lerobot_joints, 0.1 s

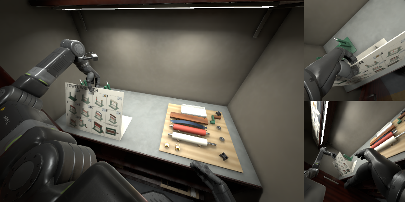R joints -31 12 -2 139 -86 58 -163, 197 -20 182, -28 96 6, 96 27 3, 96, tips 15 -12 123, 21 106 124, 4 106 125, -13 107 122, -28 104 102. L joints 111 94 -90 80 84 -103 5, 279 628 254, -46 -16 -87, -82 -29 49, 13, tips 15 -32 124, 23 -59 126, 6 -60 125, -10 -40 66, -21 -39 59. Torso joints 389. Base. Head 34 40. Camera 58 51 591, 63 43 -64, 57 -82 0
{"right_j1.pos": -31.2, "right_j2.pos": 11.8, "right_j3.pos": -2.4, "right_j4.pos": 138.7, "right_j5.pos": -86.3, "right_j6.pos": 58.3, "right_j7.pos": -162.6, "right_grip.pos": 100, "right_thumb_x.pos": 15.0, "right_thumb_y.pos": -12.0, "right_thumb_z.pos": 123.1, "right_index_x.pos": 21.1, "right_index_y.pos": 105.6, "right_index_z.pos": 124.2, "right_middle_x.pos": 4.0, "right_middle_y.pos": 106.3, "right_middle_z.pos": 125.3, "right_ring_x.pos": -12.5, "right_ring_y.pos": 106.7, "right_ring_z.pos": 121.6, "right_little_x.pos": -28.1, "right_little_y.pos": 104.4, "right_little_z.pos": 102.2, "left_j1.pos": 111.0, "left_j2.pos": 93.6, "left_j3.pos": -89.6, "left_j4.pos": 80.4, "left_j5.pos": 83.9, "left_j6.pos": -103.1, "left_j7.pos": 4.7, "left_grip.pos": 13, "left_thumb_x.pos": 15.1, "left_thumb_y.pos": -32.3, "left_thumb_z.pos": 124.3, "left_index_x.pos": 23.3, "left_index_y.pos": -59.4, "left_index_z.pos": 125.7, "left_middle_x.pos": 6.1, "left_middle_y.pos": -60.5, "left_middle_z.pos": 125.5, "left_ring_x.pos": -9.6, "left_ring_y.pos": -40.1, "left_ring_z.pos": 65.8, "left_little_x.pos": -21.4, "left_little_y.pos": -38.8, "left_little_z.pos": 59.3, "t1.pos": 389.1, "forward.pos": 0.0, "left.pos": 0.0, "turn_left.pos": 0.0, "pan.pos": 34.5, "tilt.pos": 40.1}

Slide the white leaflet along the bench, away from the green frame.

{"right_j1.pos": -31.2, "right_j2.pos": 11.8, "right_j3.pos": -2.4, "right_j4.pos": 138.7, "right_j5.pos": -86.3, "right_j6.pos": 58.3, "right_j7.pos": -162.6, "right_grip.pos": 100, "right_thumb_x.pos": 14.9, "right_thumb_y.pos": -12.0, "right_thumb_z.pos": 123.1, "right_index_x.pos": 21.1, "right_index_y.pos": 105.6, "right_index_z.pos": 124.2, "right_middle_x.pos": 3.9, "right_middle_y.pos": 106.3, "right_middle_z.pos": 125.3, "right_ring_x.pos": -12.6, "right_ring_y.pos": 106.7, "right_ring_z.pos": 121.6, "right_little_x.pos": -28.2, "right_little_y.pos": 104.3, "right_little_z.pos": 102.2, "left_j1.pos": 111.0, "left_j2.pos": 93.5, "left_j3.pos": -89.6, "left_j4.pos": 80.4, "left_j5.pos": 83.9, "left_j6.pos": -103.1, "left_j7.pos": 4.7, "left_grip.pos": 5, "left_thumb_x.pos": 15.2, "left_thumb_y.pos": -36.3, "left_thumb_z.pos": 124.3, "left_index_x.pos": 23.3, "left_index_y.pos": -53.5, "left_index_z.pos": 125.7, "left_middle_x.pos": 6.1, "left_middle_y.pos": -55.5, "left_middle_z.pos": 125.5, "left_ring_x.pos": -9.7, "left_ring_y.pos": -40.1, "left_ring_z.pos": 65.9, "left_little_x.pos": -21.1, "left_little_y.pos": -38.8, "left_little_z.pos": 59.4, "t1.pos": 389.1, "forward.pos": 0.0, "left.pos": 0.1, "turn_left.pos": 0.0, "pan.pos": 34.5, "tilt.pos": 40.1}
